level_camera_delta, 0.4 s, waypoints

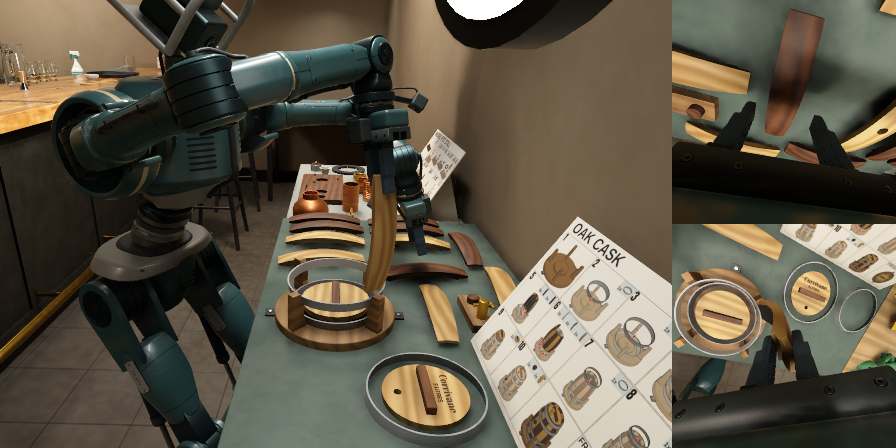R 86 224 759, 15 97 -21, 55 -26 -79, 20. L 208 438 1021, 26 96 4, -11 -1 99, 66. Base. Camera 531, 1 36 93, 100 -4 0

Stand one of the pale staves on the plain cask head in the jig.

R486500496500509500480 L500500500500500500500 B500500500
